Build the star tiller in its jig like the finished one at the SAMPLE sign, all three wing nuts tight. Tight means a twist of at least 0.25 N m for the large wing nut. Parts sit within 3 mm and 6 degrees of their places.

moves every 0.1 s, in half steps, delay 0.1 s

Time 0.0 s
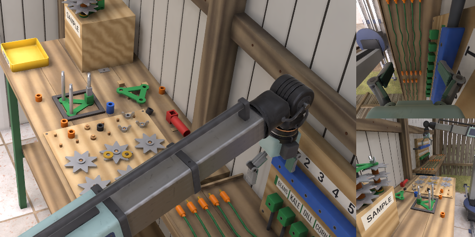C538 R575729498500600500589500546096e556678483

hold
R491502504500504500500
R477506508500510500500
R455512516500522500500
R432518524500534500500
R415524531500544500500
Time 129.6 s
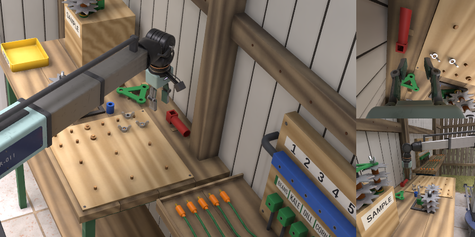C538 R514780627507599507428510432040e494722603

R581514494502538496500
R558510493502528496500
R533506498
hold
hold
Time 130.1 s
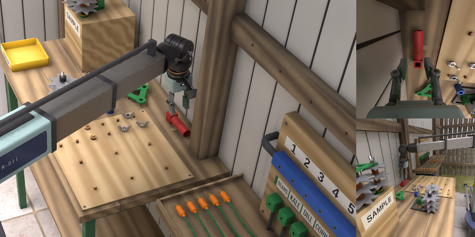C538 R528782627510599506415512449040e507724603

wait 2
R498508499
R498518499
R496534498500502500500
R496546498
R496552498
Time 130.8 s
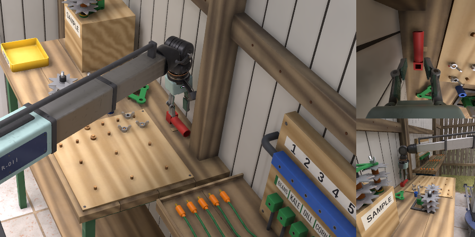C538 R528784626511599506415512450040e507727603

R498554499
R498546499
R500534500
R500518500
R500510500
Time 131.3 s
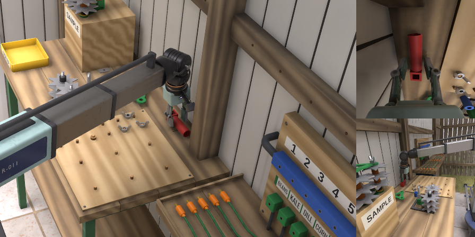C538 R528794626511599506414512450040e507736603

hold
R500500500500500500474
hold
hold
R500500500
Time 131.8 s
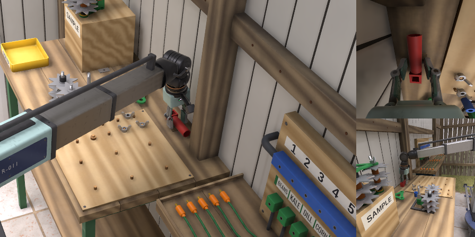C538 R528796626511599506414512450038e507737603

hold
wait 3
R500486500
R497468501
R491444504500494500500
R477428508500484500500
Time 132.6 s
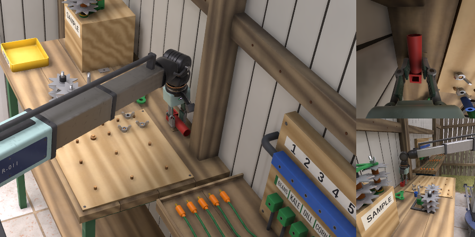C538 R528794626511599506414512450027e507735603

R456430517500470500500
R438442525500458500500
R425454532500452500500
R420458533500448500500
R420460533500446500500
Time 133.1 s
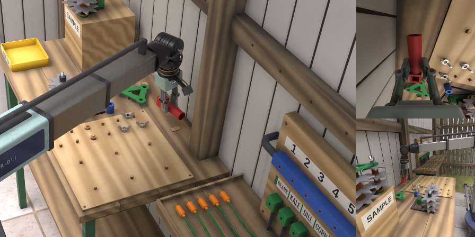C538 R519781630509599508427512433027e499724605

R418460532500446500500
R420460533500446500500
R420460533499446502500
R420462533501446503500
R420462533501446503500
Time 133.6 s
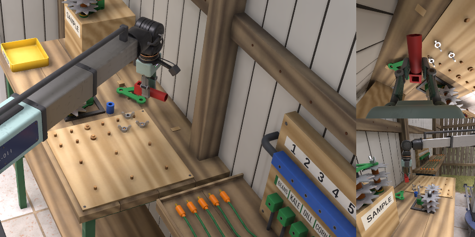C538 R502773637506599511458512410027e486717609

R419460531500446500500
R419460531500446500500
R420464533500448500500
R420470533502448501500
R420476533502446501500
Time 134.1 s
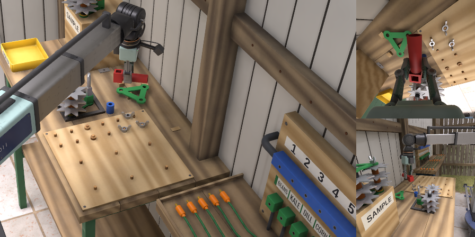C538 R485765644501599512496512401026e473710614

R421482532500446500500
R421490532500446500500
R424496531499450502500
R435498526499458502500
R453498520499468502500
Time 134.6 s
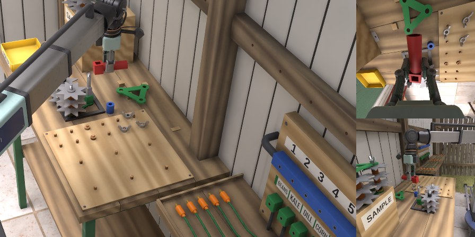C538 R468762650496599512534512407026e461707621

R474498511
hold
R496498500502498501500
hold
hold
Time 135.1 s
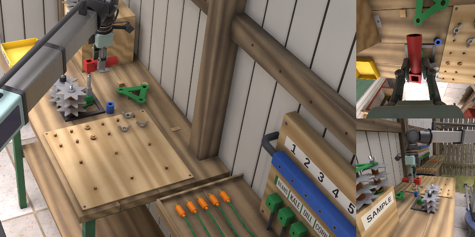C538 R462762653494599511547512412026e457707623

hold
R500506500504500502500
R503512499508500507500
R503524499510500508500
R503530499508500507500
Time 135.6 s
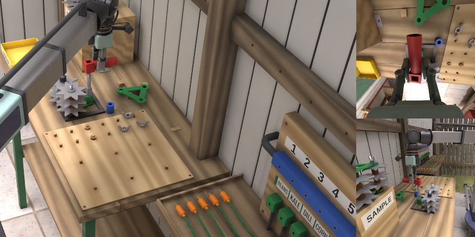C538 R461763653493599513547515413026e457708622

R500534500
R500538500
R498544499
R498550499
R498546499
